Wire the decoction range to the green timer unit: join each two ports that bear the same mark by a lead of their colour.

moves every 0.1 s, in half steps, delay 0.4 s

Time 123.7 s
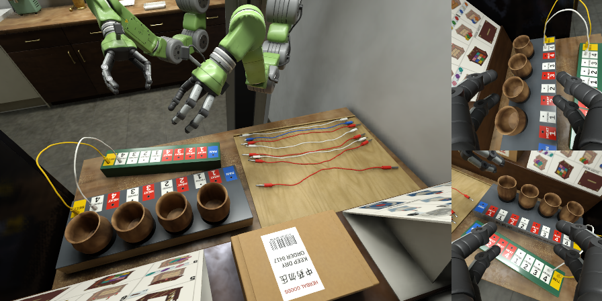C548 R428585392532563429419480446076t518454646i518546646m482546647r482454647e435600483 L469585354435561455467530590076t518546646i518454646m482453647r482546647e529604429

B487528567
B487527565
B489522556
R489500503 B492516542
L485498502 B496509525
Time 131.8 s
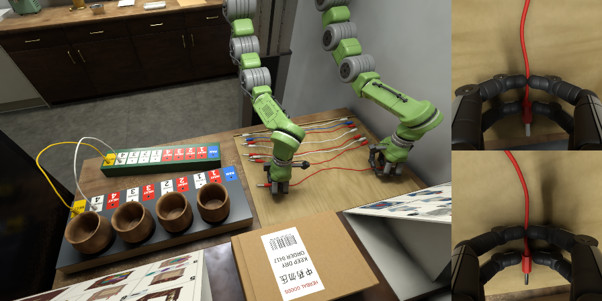C548 R538670356500600499502499400000t518492631i518506631m482512630r482487630e523609432 L636670372500600500500500600000t518507631i518494631m482488629r482512630e621609449

R499472504i500468469 L499470504
R499458502 L499456504
R505446505499500498500 L496444501498498501500
R511436511500500494500 L492438500496494505500
R528434520497502487500 L480434497492490512500
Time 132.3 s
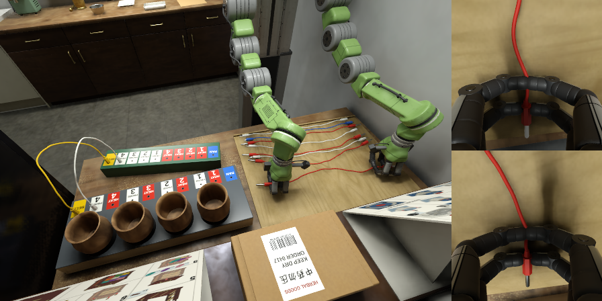C548 R538668356500600500502500400000t518495628i518504629m482511628r482489628e523609432 L636668373500600500500500600000t518505628i518496629m482489628r482510627e620609449

R542434528495504480500 L471434494487484517500
R550434535492506475500 L463434492484480520500
R554430536493506473500 L461430489481478524500
R556428537494506471500 L462428487481478524500
R556428537494504471500 L465426486481478524500
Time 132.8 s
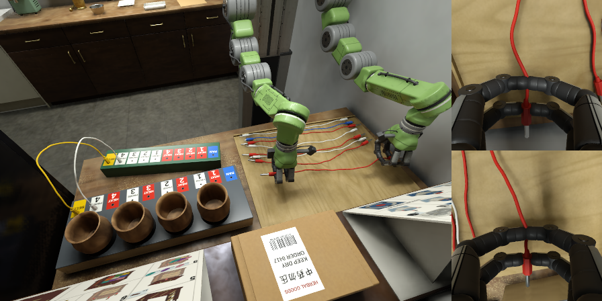C548 R544653359508600497501497400000t518495628i518505629m482511628r482489628e523606436 L632653371493600494493506600000t518505629i518496629m482489628r482511627e621605450

R556424537494504471500 L469422483481478524500
R555420534494506471500 L473422484482478526500
R553416534494506469500 L475418485482478526500
R550416535494506471500 L478414483481478524500
R546414536494504471500 L480410484481478524500
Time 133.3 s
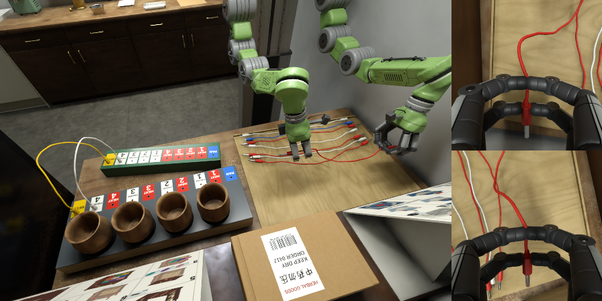C548 R559634368532594489495490401000t518495628i518505629m482511628r482489628e522604445 L623634366476593473470519594000t518505629i518496629m482489628r482510627e621603453

R545410533492504471500 L482410484481478524500
R543408533494504471500 L486410484481478524500
R542408535493506473500 L490408485481478522500
R538410534493506473500 L496408486481478522500
R535412531492504475500 L497412489482480520500
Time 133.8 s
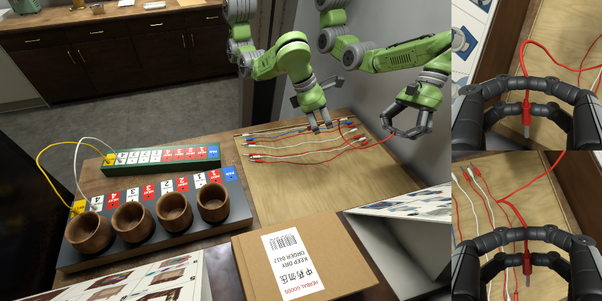C548 R573611376554582481486486402000t518495628i518505629m482511628r482489628e522601452 L617611361464581453448525581000t518505629i518496629m482489628r482510627e622599455

R526428526495502480500 L498428491485484517500
R518450518496502484500 L498448493490490512500
R508476508 L499474498494494507500
Rm500467472
Ri500467468
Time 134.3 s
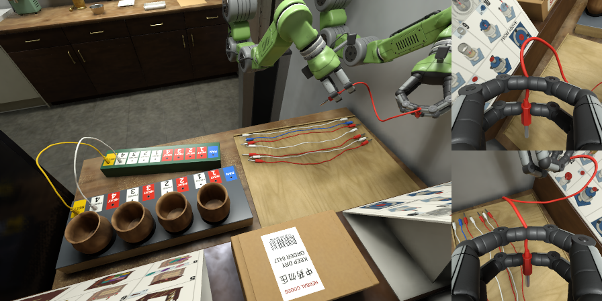C548 R583588384569567473479484404000t518495629i518504629m482511628r482489628e522598456 L615588356462565435429525566000t518505629i518496629m482489628r482511627e623595456

hold
hold
R499498504
hold
hold
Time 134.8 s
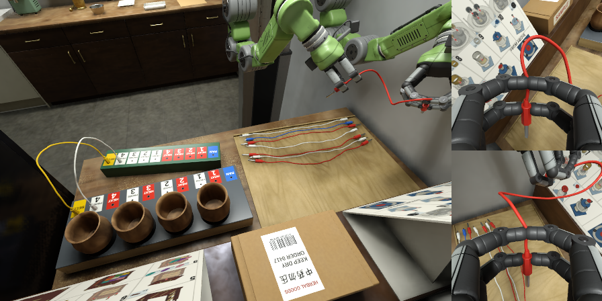C548 R584585385572564473478484404000t518495629i518505629m482511628r482489628e522597456 L615585356462562432427524564000t518505629i518496629m482489628r482511627e623595456

hold
hold
hold
hold
hold
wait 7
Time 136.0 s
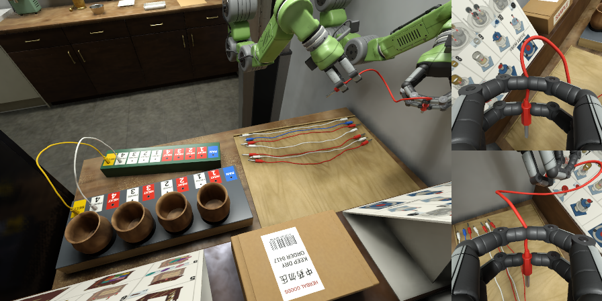C548 R584585385572564473478484404000t518495629i518505629m482511628r482489628e522597456 L615585356461562432427524564000t518505629i518496629m482489628r482511627e623595456

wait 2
B501497492
B501491476
B502484457
B503478443
B503475436
B503474435
B503477440
B502482452
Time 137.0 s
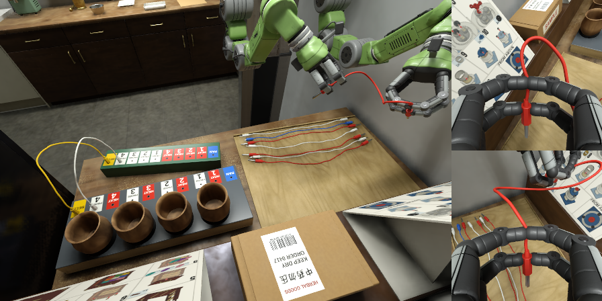C548 R564585381568564465467484407000t518495629i518505629m482511628r482489628e509597458 L592585348454562436434524571000t518505629i518496629m482489628r482511627e610595447

B501488469
B500495486
B502496487
B504492474
B507485455
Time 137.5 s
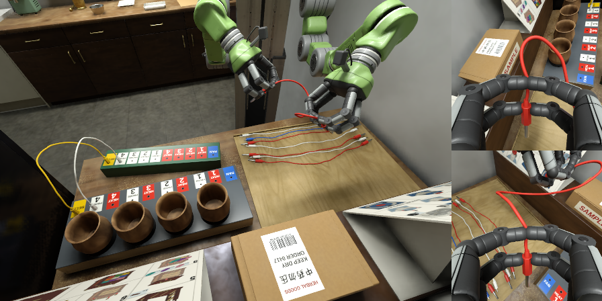C548 R523585379561564453450484415000t518495629i518505629m482511628r482489628e487597465 L545585342444563446449525582000t518505629i518496629m482489628r482511627e583595435

B509480442
B510477435
B510477435
L502496507500500500500 B509480441
B507485453
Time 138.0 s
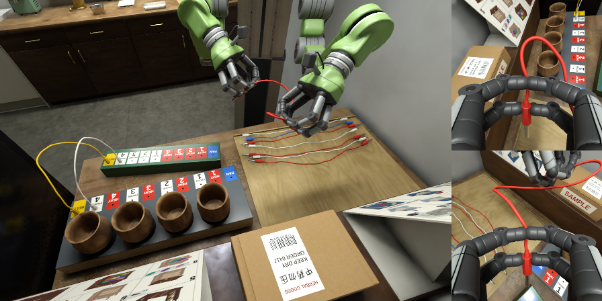C548 R504585379554565446440484421000t518495629i518505629m482511628r482489628e474597470 L520585340437562454459524588000t518505629i518496629m482489628r482511627e567595428

B504490469
B502496485
B503497487
B507494474
B512488455
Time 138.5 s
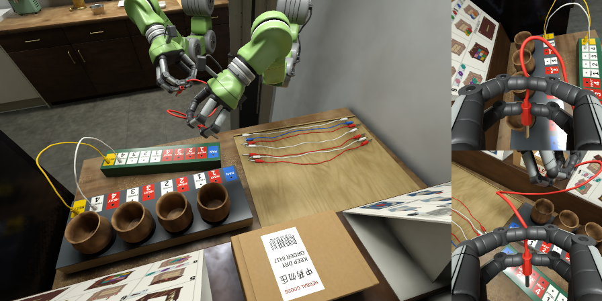C548 R465585386543564436427484434000t518495629i518505629m482511628r482489628e456597480 L473585345430563467477524594000t518505629i518496629m482489628r482511627e539595422

B515484442
B517481435
B517481434
B515483440
B511487453
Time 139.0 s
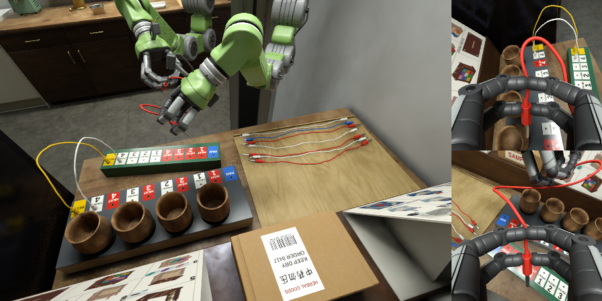C548 R446585391535564432419484443000t518495629i518505629m482511628r482489628e446597486 L450585349426562475488524596000t518505629i518496629m482489628r482511627e521594418

B507492469
hold
hold
hold
hold
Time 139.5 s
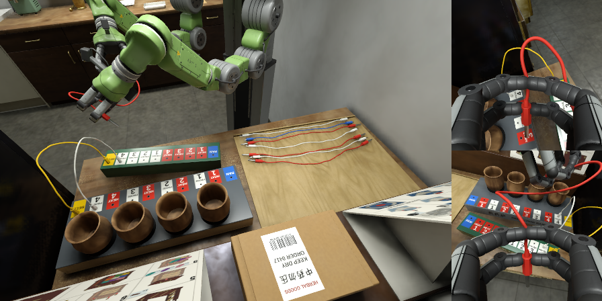C548 R410585407522564426410484460000t518495629i518505629m482511628r482489628e431597499 L406585364423563490507524597000t518505629i518496629m482489628r482511627e492595418

hold
hold
hold
hold
hold
